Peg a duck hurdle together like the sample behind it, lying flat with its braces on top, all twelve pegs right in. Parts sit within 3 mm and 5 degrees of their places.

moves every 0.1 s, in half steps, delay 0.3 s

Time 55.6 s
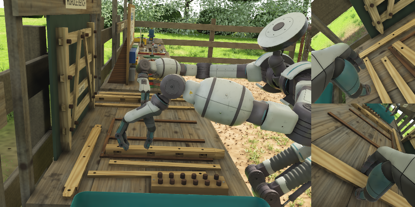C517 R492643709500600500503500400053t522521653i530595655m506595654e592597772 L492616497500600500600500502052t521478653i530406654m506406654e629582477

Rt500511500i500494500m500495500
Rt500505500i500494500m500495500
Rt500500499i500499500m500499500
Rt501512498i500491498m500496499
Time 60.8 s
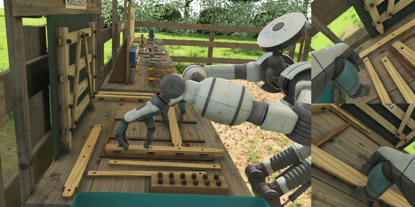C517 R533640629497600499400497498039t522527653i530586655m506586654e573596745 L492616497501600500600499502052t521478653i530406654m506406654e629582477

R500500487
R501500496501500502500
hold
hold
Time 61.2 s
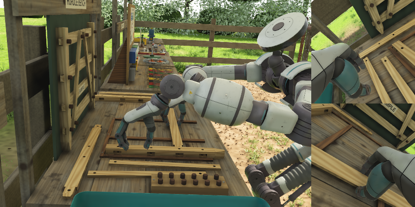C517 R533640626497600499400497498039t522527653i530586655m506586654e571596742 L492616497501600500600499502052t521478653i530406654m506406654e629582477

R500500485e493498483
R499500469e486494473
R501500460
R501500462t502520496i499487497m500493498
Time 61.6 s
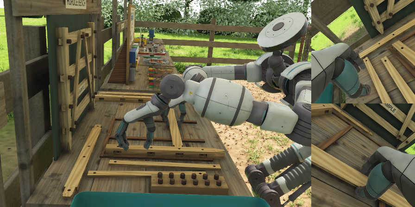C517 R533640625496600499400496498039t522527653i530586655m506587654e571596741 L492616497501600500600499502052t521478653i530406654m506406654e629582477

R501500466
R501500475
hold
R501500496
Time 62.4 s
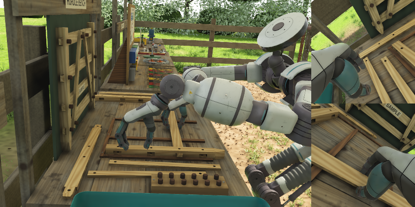C517 R533640615496600500400496498038t521527653i529586655m505587655e567596732 L492616497501600500600499502052t521478653i530406654m506406654e629582477

R500500500t502514497i500490497m501495498
Rt501505499i500497499m500498499
Rt500499500i500501500m500501500
hold
Ri500501500m500501500
Rt500499500i500501500m500501500
Rt500497500i500503500m500503500
Rt500494500i500508500m500506500
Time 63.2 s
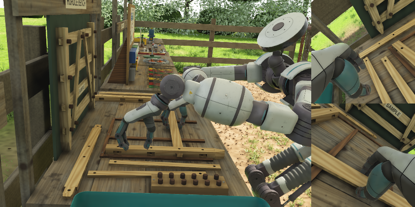C517 R533640615496600499400496498043t521525653i529588655m506588655e567596732 L492616497501600500600499502052t521478653i530406654m506406654e629582477

Rt501493500i500508500m500507500
Rt501497500
hold
Rt500501500
hold
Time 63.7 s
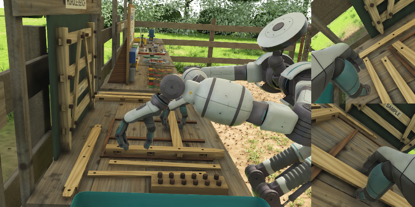C517 R533640615496600499400496498056t521519653i529596655m505595655e567596732 L492616497501600500600499502052t521478653i530406654m506406654e629582477

hold
R498470501 L480506518499500504500
R497440505t500501500i501499500m500499500e496466501 L459512537498500509500
R492426523500494500500e504452528 L441518555499500511500
R486434550499486498500e520458559 L431520562500500513500
R478456580499478498500i500499500e539476595 L425522570498500513500
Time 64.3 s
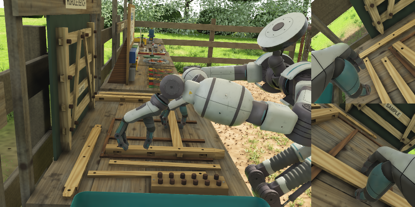C517 R533636615496600499400496498056t521520653i529597655m505596655e567593732 L490617500498600500600502502052t521478653i530406654m506406654e626583478

R471482600499472498500e557492615 L423520571498500513500e444512535
R470496609500470500500e569500619 L424520568498500515500
R470496609500470500500e575498613 L424518568498500515500
R470496609499470498500e576498603 L426524568500500515500
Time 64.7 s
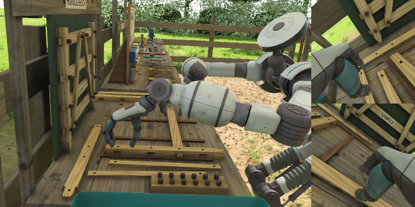C517 R530625627497600499401497486055t522520653i530596655m505595655e574587749 L475621513490600499599510502052t521478653i530406654m506406654e614586485

R470496609499470498500e578498594 L424524566500500515500
R470500609499470498500e577498584 L422532561498500515500
R467498608499470498500e574496574 L424536552498502513500
R468496610500472500500e569496563 L438542531
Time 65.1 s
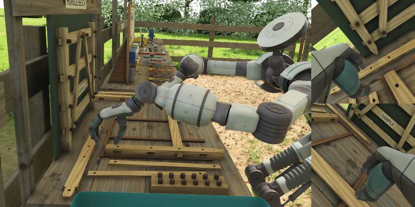C517 R523623651497600499407497464054t522520653i530595655m505595655e590587771 L458626527481598499598519502052t521478653i530406654m506406654e602589495

R469496607500472500500e564496554 L455540509499500504500
R469496607499470498500e554498542 L477524499
R469496607499470498500e548498536 L493508498
R470496609500470500500e540500528
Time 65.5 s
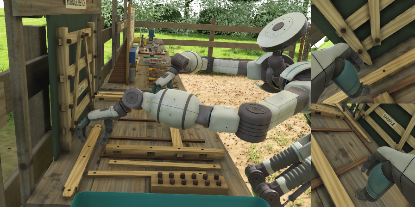C517 R516623674498600499417498445054t522520653i530595655m505595655e605586785 L443633537475597499597525501052t521478653i530406654m506406654e592593505

R470496609500470500500e528502519
R469498607502470499500e520502513
R467498608502470499500e511500507
R469498607502470499500
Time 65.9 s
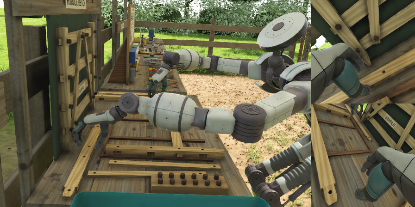C517 R510622697498600499431498427054t522520653i530595655m505595655e614586791 L442635536473596498596527501052t521478653i530406654m506406654e592594506

R469496607502470499500
R469494607502470499500
R469498607502470499500e476498484
R467498608502470499500e464492477
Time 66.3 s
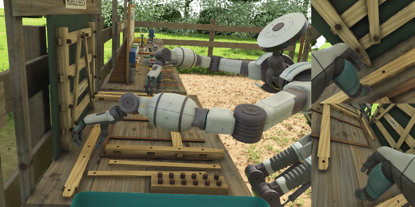C517 R505622718499600499447498415054t522520653i530595655m505595655e615586792 L442636536473596498596527501052t521478653i530406654m506406654e592594506

R467496608504470499500e458490471
R467498606504470499500e445488462
R467496606504470499500
R471496598504472499500
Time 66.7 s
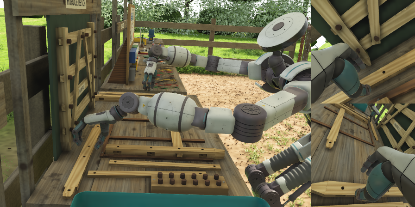C517 R497620744499600498470498405054t522520653i530595655m505595655e608586788 L442635537473596498596527501052t521478653i530406654m506406654e592594506

R472496590506476498500
R477496576506480498500
R482498558506484498500
R486498546506486498500
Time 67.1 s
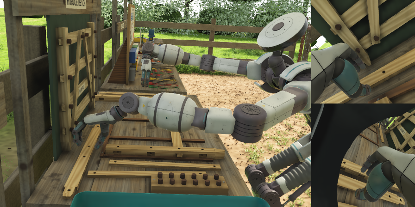C517 R491620766499600497490497400054t522520653i530595655m505595655e595583777 L441635537473596498596527501052t521478653i530406654m506406654e592594506

R491498528
R497496509506496498500
hold
hold
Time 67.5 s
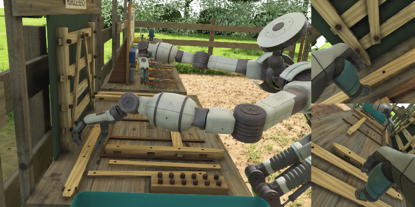C517 R488620778500600497502498400054t522520653i530595655m505595655e583576763 L441635536473596498596527501052t521478653i530406654m506406654e592594506

L490514503501500496500
L481530506502500491500
R498502499 L483532507501500489500
L490522503501500489500
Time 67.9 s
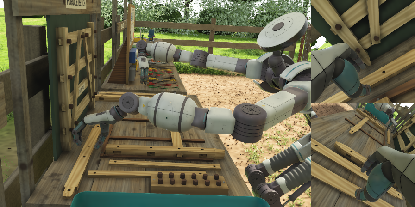C517 R488619779500600500503500400054t522520653i530595655m505595655e582575762 L441635536474596498596526501052t521478653i530406654m506406654e591594507

L496512501499500490500
L500510500500500492500
L499510502500500492500
L498510499500500492500
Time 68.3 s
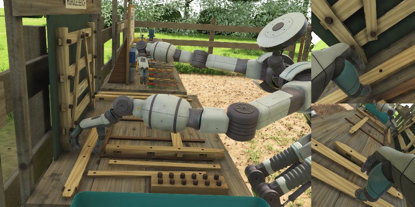C517 R487620779500600500503500400054t522520653i530595655m505595655e582575762 L439641538481598500598520502052t521478653i530406654m506406654e587595512

L498506501500500492500
L500504500500500492500
L498504501500500492500
L498504499500500494500
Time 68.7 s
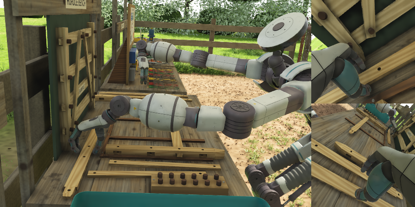C517 R488619779500600500503500400054t522520653i530595655m505595655e582575762 L439643537488599499599513501052t521478653i530406654m506406654e584594516

L498504501500500494500
L498504501500500492500
L498506501500500492500
L498506501500500494500
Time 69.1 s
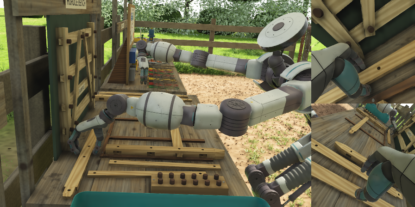C517 R488619779500600500503500400054t522520653i530595655m505595655e582575762 L439644538493600499600507501051t522478653i530406654m506406654e581593519

L500504500501500496500
hold
Lt500502501
Lt500499501i500501500m500502500
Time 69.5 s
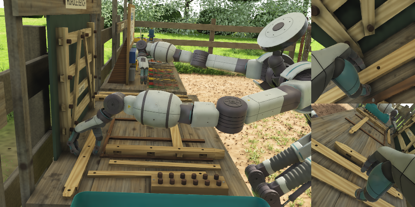C517 R488619779500600500503500400054t522520653i530595655m505595655e582575762 L439644538499600500600501501051t521477653i530406654m506406654e579592523

Lt500496500i500505500m500505500
Lt500495500i500508500m500508500
Lt500495500i500504500m500505500
Lt500495500i500498500m500499500
Lt500499500i500501500m500501500
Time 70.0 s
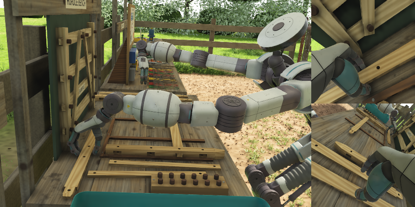C517 R488619779500600500503500400054t522520653i530595655m505595655e582575762 L439644538499600500600501501047t521476653i530409654m506409655e579592523

Lt501487497i500509498m500505498
Lt502475493i500518496m500510497
Lt503466489i500522494m500512496
Lt503467490i500520495
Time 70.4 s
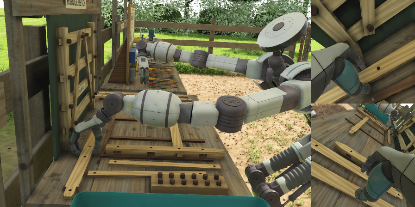C517 R488619779500600500503500400054t522520653i530595655m505595655e582575762 L439644538499600500600501501041t521473653i530412654m506412655e579592523

Li500521495m500512497
hold
Lt503470492i499520495m500511497
L500500500t502473493i499517495m501510497
L510486499499500504500t502475494i499516496m501509497
L523466500498500509500t502477495i500514497m500508498
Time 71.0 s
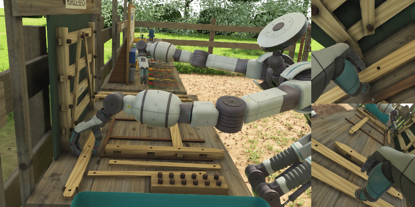C517 R488619779500600500503500400054t522520653i530595655m505595655e582575762 L439644538499600500600501501038t521472653i530414654m506413654e579592523

L531434499t502479495i500513497e535478448
L529412508501500504500m500507498e522464462
L528430544t502480495i500513497e512468478
L528466579501500498500t501481496i500512497
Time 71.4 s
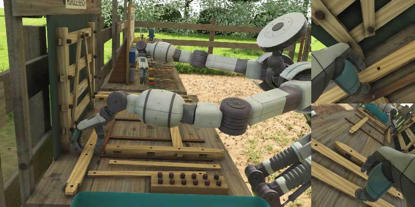C517 R487620778501600500503500400054t522520653i530595655m505595655e582575762 L443638537495600499600505501039t521472653i530413655m506413655e584591515

L526490601
L525498605
L527500605501500498500t502480495e488500516
L527498605e482496522
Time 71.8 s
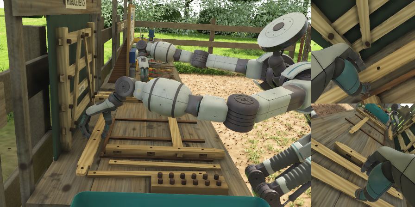C517 R488619779500600500503500400054t522520653i530595655m505595655e582575762 L448629551495600499600505502039t521472653i530413655m506413655e585587512

L527496605501500498500e482496524
L525500607t502479495i499513497e479500529
L525500605499500498500e477500534
L527500605499500496500t502478495i500514497m500508498e477498536
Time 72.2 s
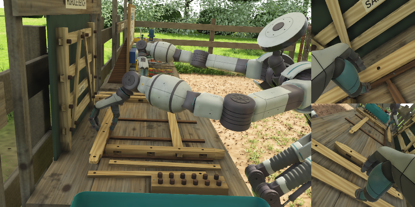C517 R488619778500600500503500400054t522520653i530595655m505595655e582575762 L454629574496600500600504502039t521472653i530413655m506413655e583587516

L527498605e476498538
L527498605e475502543
L525498605501502498500e476498545
L525498605e473498550
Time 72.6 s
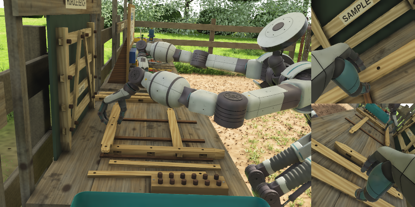C517 R488620779500600500503500400054t522520653i530595655m505595655e582575762 L460629596497600499600503502039t522472653i530413655m506413655e578587524

L526500603501500498500t501479495e474500552
L525504599e477502550
L518520574e483508541
L511540545t501480496i499513497e491518526
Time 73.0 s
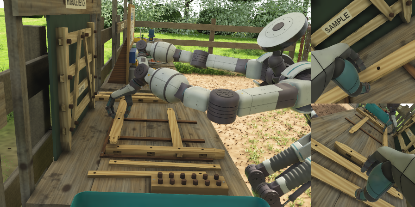C517 R488620779500600500503500400054t522520653i530595655m505595655e582575762 L465629616498600500600502501039t522472653i530413655m506413655e574587531

L505552517e497524511
L501544504
L502526499
hold
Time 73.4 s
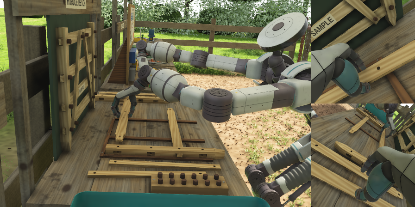C517 R488619779500600500503500400054t522520653i530595655m505595655e582575762 L469637630499600500600501502039t521472653i530414655m506413655e570590540

L500496500t501481496i500512497m501506498
hold
L499500498
L501506489500502500500
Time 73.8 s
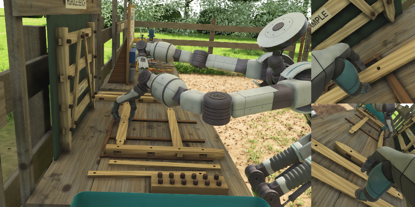C517 R488619779500600500503500400054t522520653i530595655m505595655e582575762 L469640630499600500600501502039t521472653i529414655m506413655e570592540

L501510483
L500506479
L501500481
L501498481
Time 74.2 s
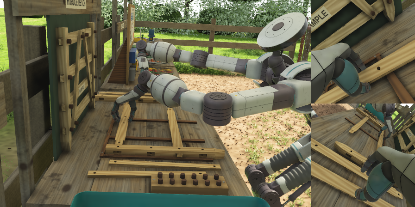C517 R487620779500600500503500400054t522520653i530595655m505595655e582575762 L469641628499600500600501501039t521472653i530414655m506413655e571593539

L501500483
L500498487
L501498496
hold
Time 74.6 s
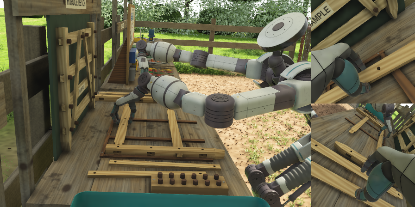C517 R488619779500600500503500400054t522520653i530595655m505595655e582575762 L469642624499600500600501501039t521472653i530414655m506413655e572593536

hold
hold
L502498485
L501498468
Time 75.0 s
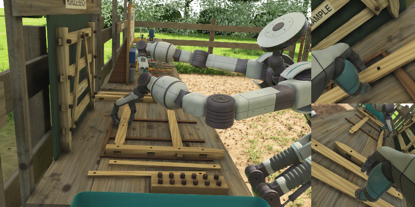C517 R488619779500600500503500400054t522520653i530595655m505595655e582575762 L469642623499600500600501501039t521472653i530414655m506413655e572593535

L501498460e511492474
L501498462
L501498468
L501500475
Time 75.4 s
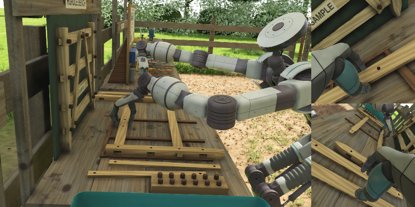C517 R488619779500600500503500400054t522520653i530595655m505595655e582575762 L469642619499600500600501501039t521472653i530414655m506413655e573594533

L500498485
L501496496
hold
hold
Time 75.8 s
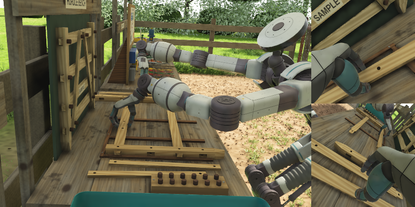C517 R488619779500600500503500400054t522520653i530595655m505595655e582575762 L469642613499600500600501501039t522472653i530414655m507413655e576593528

L499498498
L500500500t500485497i500509498m500505498
Lt500495499i500503499m500502499
Lt500501500i500499500m500499500
hold
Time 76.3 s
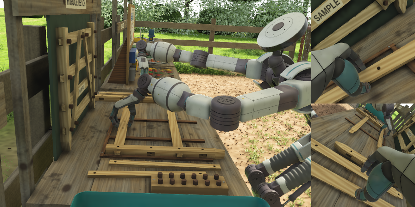C517 R488619779500600500503500400054t522520653i530595655m505595655e582575762 L469642613499600500600501501039t522473653i530414655m507413655e576593528

Lt500501500i500499500m500499500
Lm500499500
Lt500503500i500497500m500497500
Lt500506500i500494500m500494500
Lt499507500i500493500m500493500
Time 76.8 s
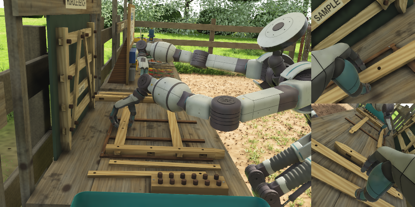C517 R488619778500600500503500400054t522520653i530595655m505595655e582575762 L469642613499600500600501501043t522475654i530411655m506411655e576593528

Lt500504500
Lt500501500
Lm499499500
hold
hold
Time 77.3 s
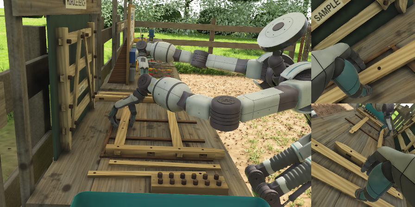C517 R488619779500600500503500400054t522520653i530595655m505595655e582575762 L469642613499600500600501501057t522481654i530404655m506404655e576593528

R501530502 L500470500
R501560502 L501440498500502500500
R501574504 L506418486500506500500e504458484
R501564504 L515420466499514498500t500497500i500502500m500502500e515458466
R501538502 L529442435500524500500t500494500i500505500m500506500e536476437
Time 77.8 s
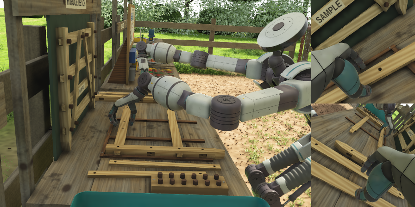C517 R488625779500600500503500400054t522520653i530595655m505595655e582579762 L469635613498600500600502500057t522481654i530404655m505404655e576591528

L540474411500534500500i500505500e556496415
L545492397499538498500t500495500i500505500m500505500e568502407
L545494397501538498500t500494499i500504499m500502499
L544494401501538498500t500499500i500501500m500501500
